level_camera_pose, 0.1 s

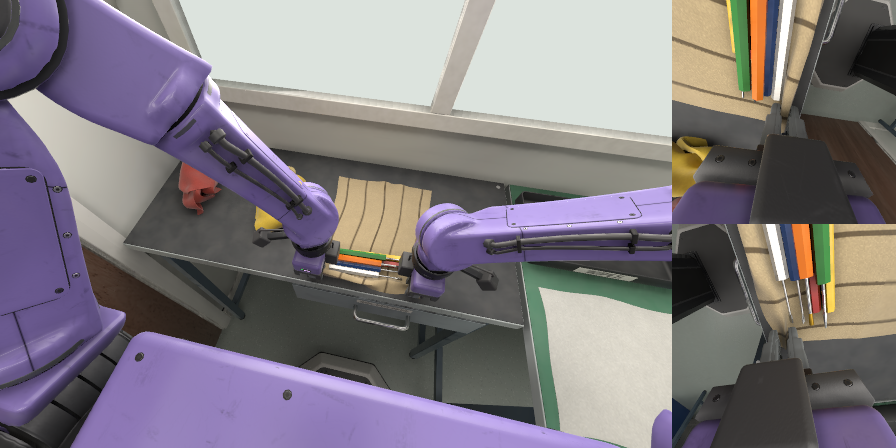R 157 544 189, 0 100 0, 22 0 97, 14. L -39 544 228, 0 100 0, -22 0 -98, 13. Base. Head 12 58. Camera 1358, 0 85 53, 100 0 0
R539636297500600500522500597014 L490636307500600500478500402013 B500500500 E500500

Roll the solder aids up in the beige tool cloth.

R539637299500600500522500597010 L490636308500600500478500402010
